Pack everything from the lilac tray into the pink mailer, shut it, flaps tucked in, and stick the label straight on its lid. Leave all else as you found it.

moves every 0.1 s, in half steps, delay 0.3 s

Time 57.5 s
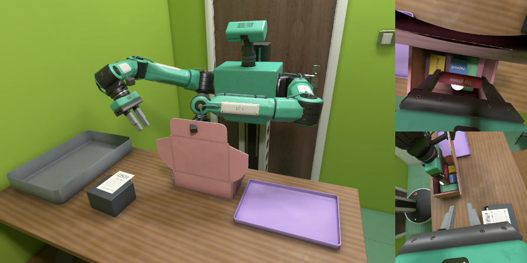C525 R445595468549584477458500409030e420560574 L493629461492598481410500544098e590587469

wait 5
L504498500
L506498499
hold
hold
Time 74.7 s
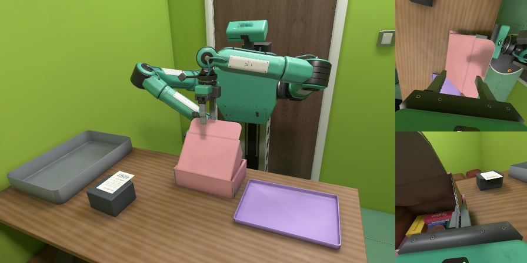C525 R480632477456522413411502545002e433566553 L503591468495599491543511590071e596557475

L520564524e524528485
L521574526500502500500
L515566522
L509562514497500499500
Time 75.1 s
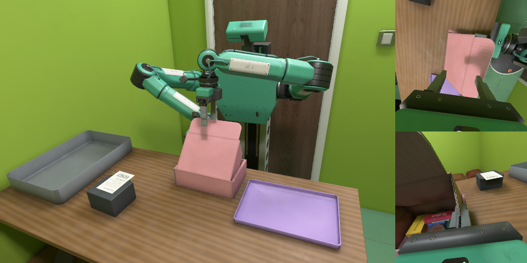C525 R480632477456522413411502545002e433566553 L504596470495599490543511590071e597558474

L505556506494500501494
L502546499489500505500
L498540490484500508493
L495536485480500509500e509506496
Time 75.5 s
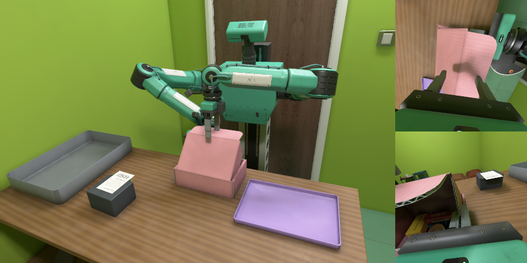C525 R480632477456522413411502545002e433566553 L507609474495599490544511589070e601564472

L491542476476500511493
L486542465473500513500
R511494506505496491504 L482540462471498513493
R506494504502496495500 L491510480478498510500
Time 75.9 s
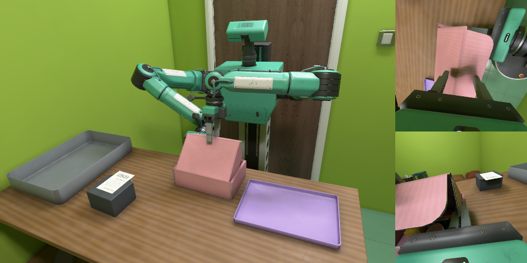C525 R480633477455520413411501546003e433567552 L507613474491598482543520588061e603566471

L497502495489500505493
hold
L499500498498500501493
R503498503
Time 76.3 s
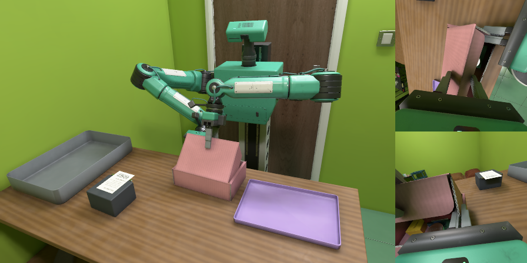C525 R480632476455523414411501546003e433566553 L504618468483593466541538583043e604567470

L500502500500498500496
hold
hold
R503498503497498499512
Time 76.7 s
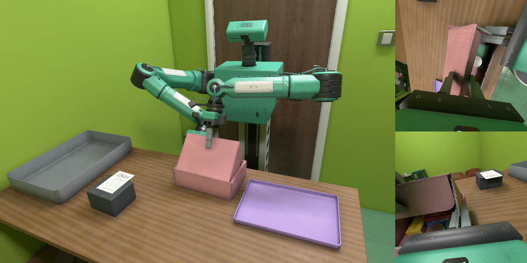C525 R480632477456523413411502546003e433566553 L504618468483592465541539582035e604567470

hold
R502496504
hold
R502498504
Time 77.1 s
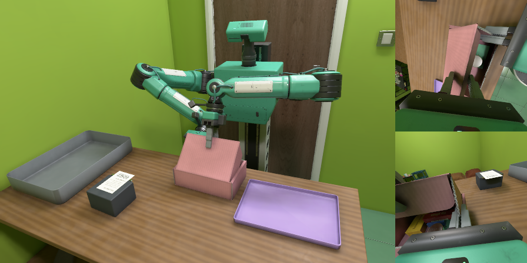C525 R480632477456523413411502545012e433566553 L504618468483592465541539582035e604566470

R511494524
R521488545e503492501
R527484558e506488499
R521482561500502500500e504490500 L501502502500500500500
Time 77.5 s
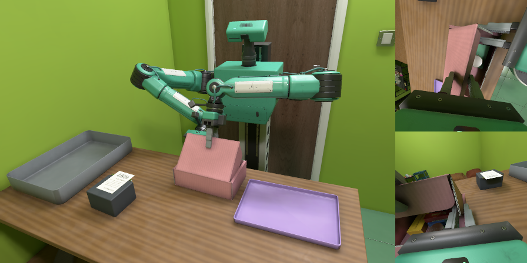C525 R480632478457522413411502545015e432566553 L504618468483592465541539582035e604567470

R485482553500510500500e488494517 L504508505493500503500
R445482543501520502500e472492535 L506516508486500509500
R422482531506520508500e464482552 L507520510480500509500
R418480518512512516505e468470563 L507524510476500511500
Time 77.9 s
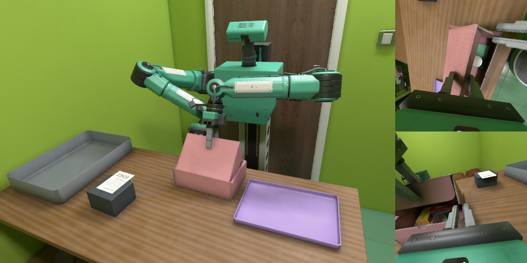C525 R484629490456523413411503546015e433564554 L504618468483592464541540582034e604567470

R430484497523498527500e467476566 L505526511475500512500
R447488476532484536503e458500568 L507526510476500511500
R455490465534476540500e453522566 L503524507476500511500
R455490465534474541503e453532566 L504522509484500508516
